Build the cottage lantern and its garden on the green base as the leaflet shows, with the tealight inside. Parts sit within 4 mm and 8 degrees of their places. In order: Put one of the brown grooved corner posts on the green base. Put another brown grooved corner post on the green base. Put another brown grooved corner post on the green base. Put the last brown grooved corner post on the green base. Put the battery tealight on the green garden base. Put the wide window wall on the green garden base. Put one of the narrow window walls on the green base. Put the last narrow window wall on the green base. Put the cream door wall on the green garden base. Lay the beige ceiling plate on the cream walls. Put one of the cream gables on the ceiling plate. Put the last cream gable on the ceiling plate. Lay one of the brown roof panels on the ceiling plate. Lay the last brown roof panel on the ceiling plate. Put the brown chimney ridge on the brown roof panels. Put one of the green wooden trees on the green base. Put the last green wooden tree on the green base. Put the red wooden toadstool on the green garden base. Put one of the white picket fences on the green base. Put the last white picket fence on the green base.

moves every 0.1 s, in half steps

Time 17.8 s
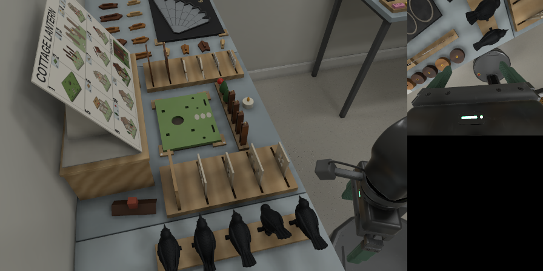C551 R565643311500600500520500598110e641534328

R501498502
B501498501
B504494503
B509488506
B513482509
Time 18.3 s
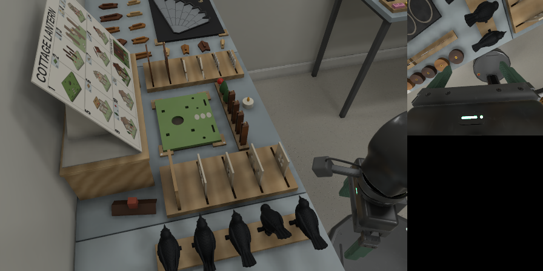C551 R564642313500600500518500598110e640534331

B517476511
R501500502 B521470514
B525465517
B529461519
B532456521
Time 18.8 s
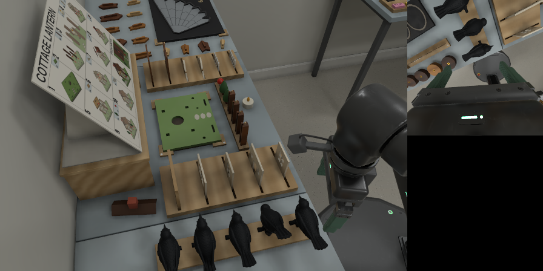C551 R556643326500600500512500599110e632534347

B535452523
B537450525
B539447526
B540445527
B542443527
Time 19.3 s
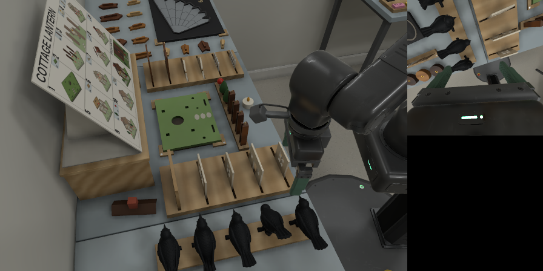C551 R542643345500600500503500600110e616534373

B542443528
B542443528
B542443528
B542444527
B540446527
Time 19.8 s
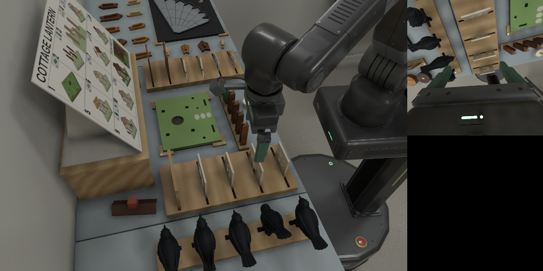C551 R525643365500600500492500600110e595534400

B538448525
B536451524
B533454522
B530458520
B527463518
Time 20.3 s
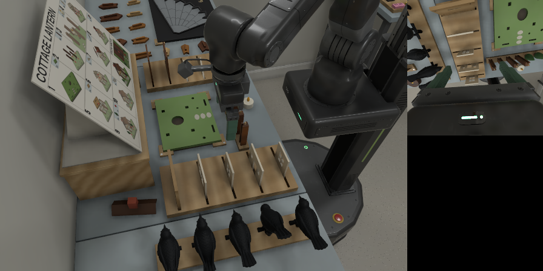C551 R510643379500600500484500599110e576534420

B523468516
B519474513
B515479510
B511485507
B506491505
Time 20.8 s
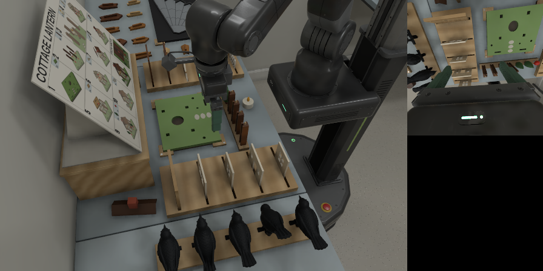C551 R502643385500600500480500598110e566534430

hold
hold
hold
hold
hold
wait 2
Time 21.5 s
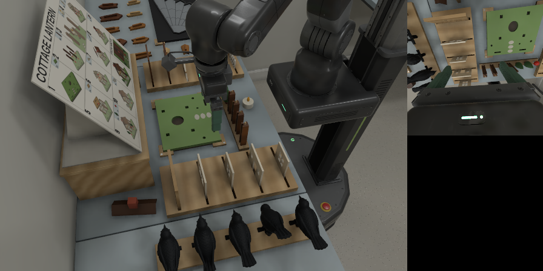C551 R502643385500600500479500598110e565534431

Re503508504
R500498502e507514507
R500496502e508518511
Re510520510
R502498502e510526510
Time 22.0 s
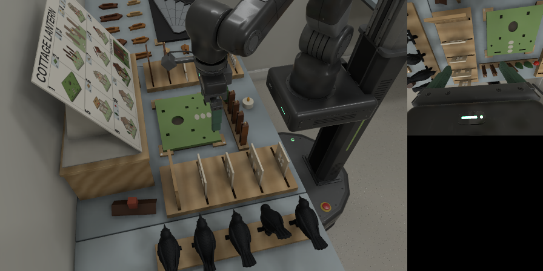C551 R502642385500600500479500598110e567538432

Re510530512
Re513534514
Re513536514
Re510538512
Re510538512
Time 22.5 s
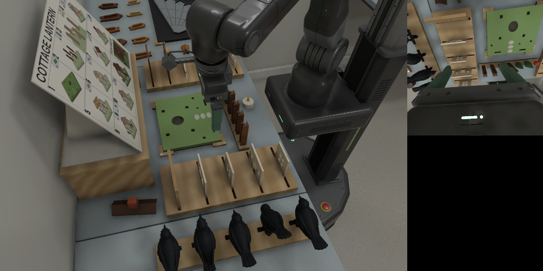C551 R502642385500600500479500598110e570547436

Re510538510
Re508538511
Re508538509
Re508536509
Re505532507
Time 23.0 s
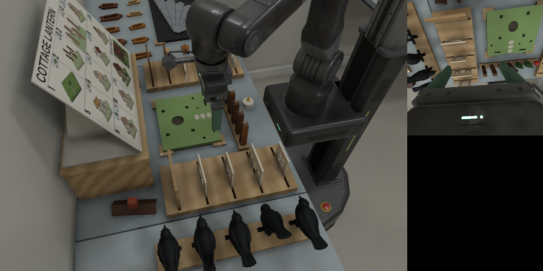C551 R502642385500600500479500598110e572557439

R500500502e505528505
Re503524504
Re503520504
hold
R500502502e500508500
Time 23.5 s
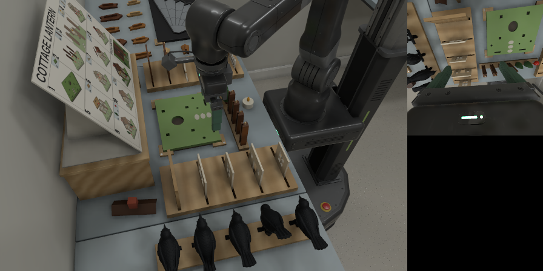C551 R502642385500600500479500598110e573563440

hold
hold
R502498500
hold
hold
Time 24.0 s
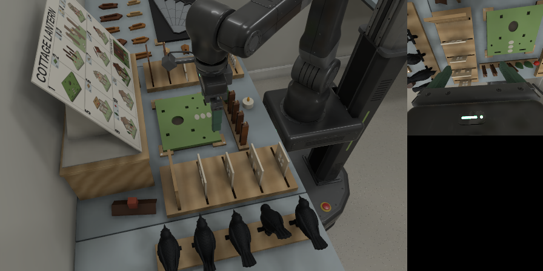C551 R502642385500600500479500598110e573564440

R504486511500500500460
R509476525500500500460
R518480554500500500460
R530492582500500500460
R535498599500498500460
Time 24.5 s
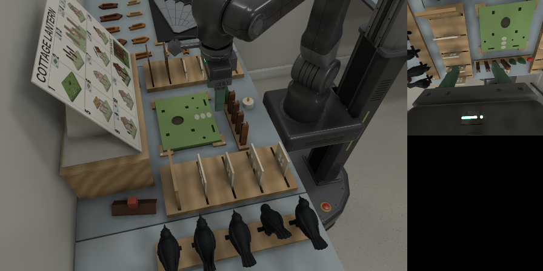C551 R506639395500600500479500598066e580562448

R538500607500498500464
R538502607
R538506605
R534524597
R530546584502498500500
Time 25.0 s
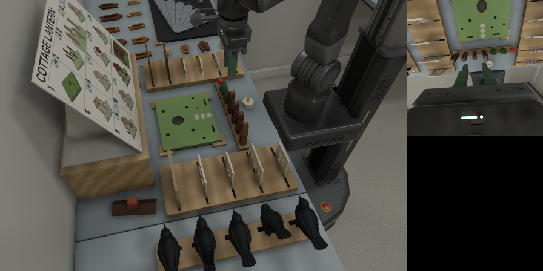C551 R516641423500600499478501598030e597562463

R521568559
R511582535
R505584515
R501574504
R500556500
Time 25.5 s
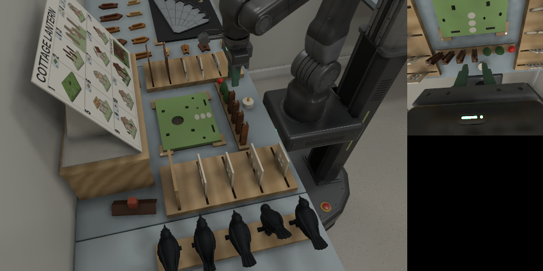C551 R519662432500600500477500597030e596562461

R500538500
R500520500
R500506500
hold
hold
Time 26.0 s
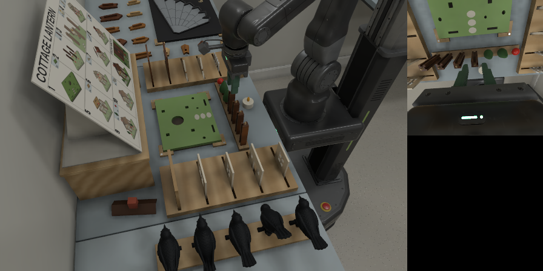C551 R519667432500600500478500597030e594562460

R500514500
R500528500
R500538500
R500542500
R500536500
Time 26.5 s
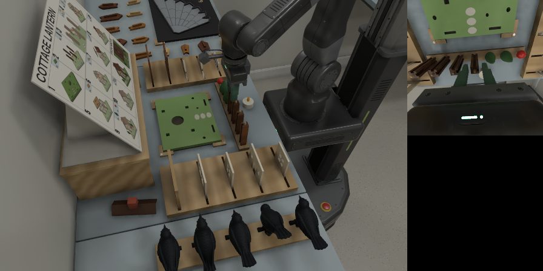C551 R519676432500600500478500597030e589561457

R500526500498500502500
R500514500
hold
hold
R500500500500500500470
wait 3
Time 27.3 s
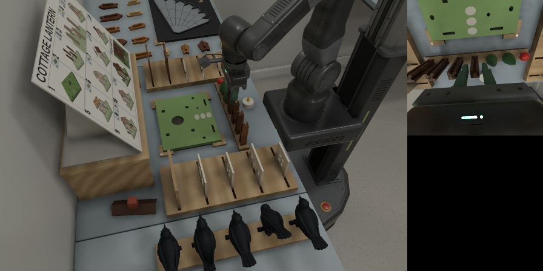C551 R519679432499600500478500597022e587561456

hold
hold
R500496500
R498478500500502500500
R493462497500506500500
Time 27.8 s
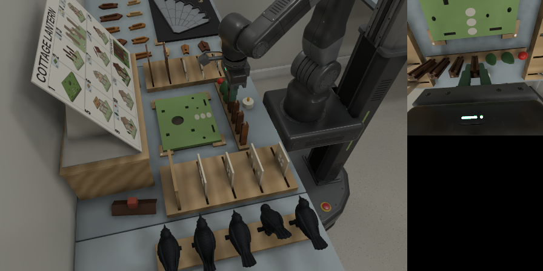C551 R519675432499600500479500598017e588561456

R477464488500520500500
R457476477500538500500
R435490467500558498500
R422498462500570500500
R415500457500576500500
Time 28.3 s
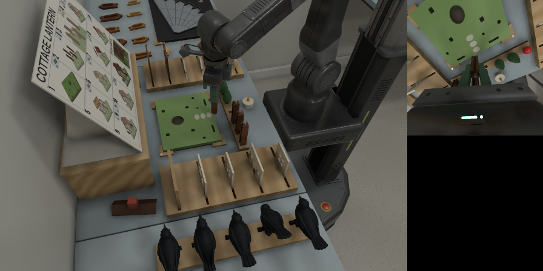C551 R503671424500600500527500596017e579562451

R415500457500578500500
R415500457500578502500
R415500457498578502500
R417498459498576502500
R420498462500572502500
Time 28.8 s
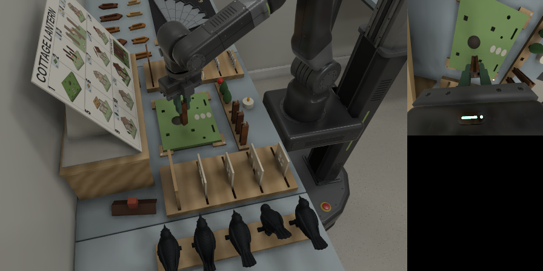C551 R480671412500600501584500554017e558567439

R433500466500562502500
R446502471498550502500
R466510484498532500500
R482516493500518500500
R495512497
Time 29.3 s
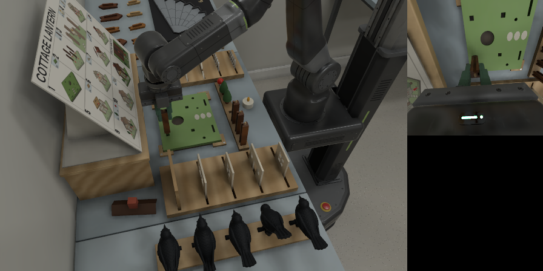C551 R469674407500600501597500522017e547572433

hold
R502500502
hold
hold
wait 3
R502496502
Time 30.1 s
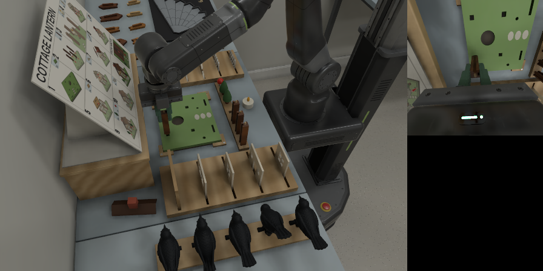C551 R469674407500600501597500523017e547573433

R504496501
hold
R502498502
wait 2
R502500502
R502504502
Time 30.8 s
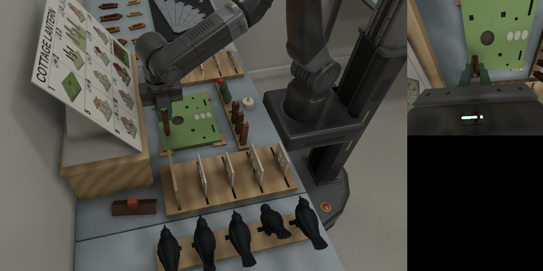C551 R469674407500600501597500523017e547572433

R502506502
R502508502
R500510500
R500510500
R502510502
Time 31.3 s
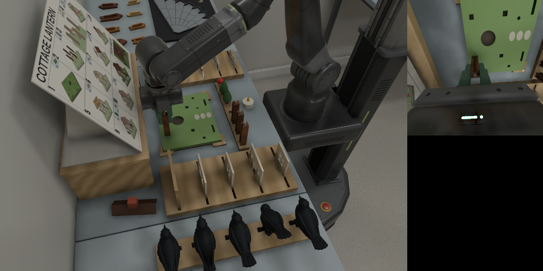C551 R469677407500600501597500523017e546573432

R502506502
R502502502
hold
hold
R502500502498500500513
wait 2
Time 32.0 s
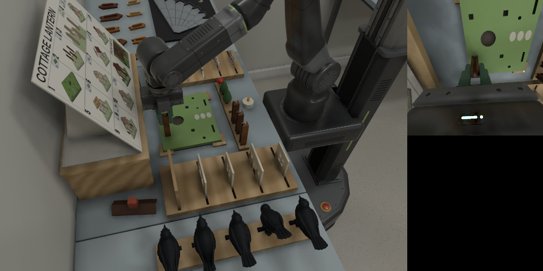C551 R469678407500600500597500523027e546573432

hold
R500492500
R500472500
R504450501
R509428502
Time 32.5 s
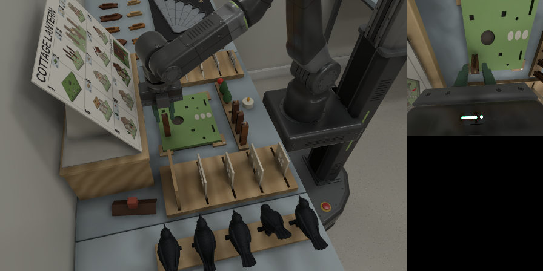C551 R469672407500600500597500523030e548572433

R521418506
R550428515
R577446522
R599472528
R611492530
